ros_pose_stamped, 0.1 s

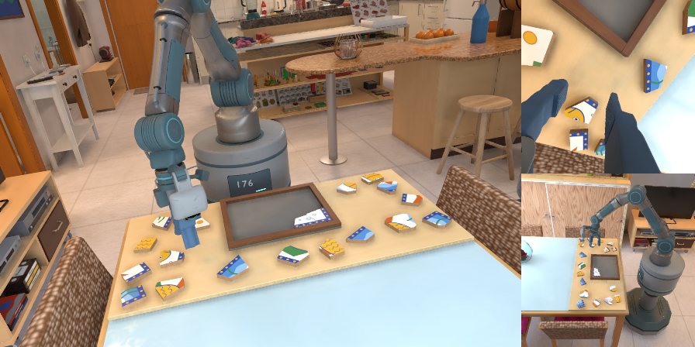R 586 -193 811, 17 6 -98, 94 28 18, 62. Base. Camera 1309 -118 1295, -89 12 -43, 19 98 -11
pose: {position: {x: 0.5860, y: -0.1933, z: 0.8112}, orientation: {x: 0.594, y: 0.800, z: 0.076, w: 0.051}}
gripper: {position: 0.0622}
base: {forward: 0.0000, left: 0.0000, turn_left: 0.000}

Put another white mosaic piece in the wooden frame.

pose: {position: {x: 0.5899, y: -0.2354, z: 0.8058}, orientation: {x: 0.647, y: 0.757, z: 0.069, w: 0.060}}
